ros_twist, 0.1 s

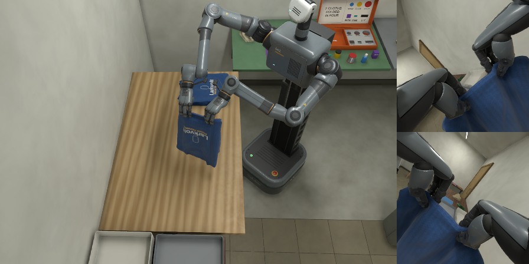R 689 -181 424, 27 25 -93, 77 53 36, 3, tips 16 32 124, 24 51 125, 6 53 124, -13 47 120. L 649 -81 427, 36 1 -93, -92 -13 -36, 4, tips 17 -30 123, 24 -50 125, 6 -51 125, -13 -49 121. Base. Camera 1352 655 1758, -38 -44 -81, -71 70 -5

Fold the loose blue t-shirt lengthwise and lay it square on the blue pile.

right_twist: {linear: {x: 0.025, y: 0.030, z: 0.002}, angular: {x: -0.12, y: -0.06, z: 0.02}}
right_gripper: {position: 0.000}
right_thumb: {thumb_x: 0.000, thumb_y: 0.000, thumb_z: 0.000}
right_index: {index_x: 0.000, index_y: 0.000, index_z: 0.000}
right_middle: {middle_x: 0.000, middle_y: 0.000, middle_z: 0.000}
right_ring: {ring_x: 0.000, ring_y: 0.000, ring_z: 0.000}
left_twist: {linear: {x: 0.038, y: 0.047, z: 0.001}, angular: {x: 0.13, y: 0.04, z: -0.33}}
left_gripper: {position: 0.000}
left_thumb: {thumb_x: 0.000, thumb_y: 0.000, thumb_z: 0.000}
left_index: {index_x: 0.000, index_y: 0.000, index_z: 0.000}
left_middle: {middle_x: 0.000, middle_y: 0.000, middle_z: 0.000}
left_ring: {ring_x: 0.000, ring_y: 0.000, ring_z: 0.000}
cmd_vel: {linear: {x: 0.000, y: 0.000}, angular: {z: 0.00}}
